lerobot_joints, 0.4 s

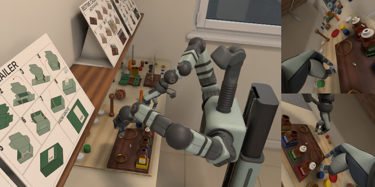R joints 157 23 69 123 58 -17 0, 400 -37 181, 0 1 -100, 96 26 0, 15, tips 13 20 104, 13 58 105, 5 37 62, -8 34 55. L joints 136 36 56 101 36 -28 -70, 511 92 118, 1 -1 -100, -50 87 -1, 3, tips 12 -28 104, 15 -48 106, 5 -37 53, -8 -35 47. Torso joints 534. Base. Camera 320 1165 977, 9 -86 -51, -99 -14 6
{"right_j1.pos": 156.8, "right_j2.pos": 23.0, "right_j3.pos": 69.3, "right_j4.pos": 123.3, "right_j5.pos": 58.1, "right_j6.pos": -17.4, "right_j7.pos": -0.1, "right_grip.pos": 18, "right_thumb_x.pos": 12.6, "right_thumb_y.pos": 19.9, "right_thumb_z.pos": 104.1, "right_index_x.pos": 12.5, "right_index_y.pos": 58.0, "right_index_z.pos": 105.0, "right_middle_x.pos": 5.2, "right_middle_y.pos": 36.6, "right_middle_z.pos": 62.3, "right_ring_x.pos": -8.5, "right_ring_y.pos": 33.8, "right_ring_z.pos": 55.2, "left_j1.pos": 135.6, "left_j2.pos": 35.7, "left_j3.pos": 55.8, "left_j4.pos": 100.6, "left_j5.pos": 35.6, "left_j6.pos": -27.7, "left_j7.pos": -69.7, "left_grip.pos": 3, "left_thumb_x.pos": 12.0, "left_thumb_y.pos": -27.6, "left_thumb_z.pos": 104.3, "left_index_x.pos": 14.7, "left_index_y.pos": -48.4, "left_index_z.pos": 106.0, "left_middle_x.pos": 5.4, "left_middle_y.pos": -37.3, "left_middle_z.pos": 53.0, "left_ring_x.pos": -8.4, "left_ring_y.pos": -35.2, "left_ring_z.pos": 47.2, "t1.pos": 534.4, "forward.pos": 0.0, "left.pos": 0.0, "turn_left.pos": 0.0}

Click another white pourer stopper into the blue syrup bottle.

{"right_j1.pos": 156.8, "right_j2.pos": 23.0, "right_j3.pos": 69.2, "right_j4.pos": 123.2, "right_j5.pos": 58.1, "right_j6.pos": -17.4, "right_j7.pos": -0.2, "right_grip.pos": 19, "right_thumb_x.pos": 12.4, "right_thumb_y.pos": 19.6, "right_thumb_z.pos": 104.1, "right_index_x.pos": 12.4, "right_index_y.pos": 57.7, "right_index_z.pos": 105.0, "right_middle_x.pos": 5.1, "right_middle_y.pos": 36.6, "right_middle_z.pos": 62.5, "right_ring_x.pos": -8.5, "right_ring_y.pos": 33.8, "right_ring_z.pos": 55.3, "left_j1.pos": 145.7, "left_j2.pos": 45.7, "left_j3.pos": 59.8, "left_j4.pos": 119.2, "left_j5.pos": 41.5, "left_j6.pos": -26.5, "left_j7.pos": -61.4, "left_grip.pos": 0, "left_thumb_x.pos": 13.6, "left_thumb_y.pos": -40.8, "left_thumb_z.pos": 99.7, "left_index_x.pos": 15.6, "left_index_y.pos": -34.5, "left_index_z.pos": 100.5, "left_middle_x.pos": 5.4, "left_middle_y.pos": -37.2, "left_middle_z.pos": 53.0, "left_ring_x.pos": -8.4, "left_ring_y.pos": -35.2, "left_ring_z.pos": 47.2, "t1.pos": 534.0, "forward.pos": 0.1, "left.pos": -0.1, "turn_left.pos": 0.0}
